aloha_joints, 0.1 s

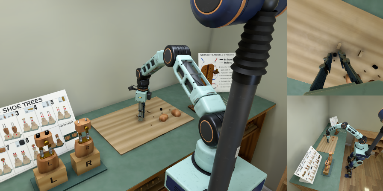R joints 18 62 7 67 -7 51 -47, 639 -149 32, 0 1 -100, 60 -80 -1, 27. Torso joints 438. Base. Camera -309 594 811, 69 -55 -47, -61 -79 3
[0.308, 1.076, 0.116, 1.175, -0.115, 0.898, -0.824, 0.20, 0.438, 0.000, 0.000, 0.000]

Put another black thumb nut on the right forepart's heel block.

[0.308, 1.076, 0.116, 1.174, -0.115, 0.898, -0.824, 0.00, 0.438, 0.000, 0.000, 0.000]
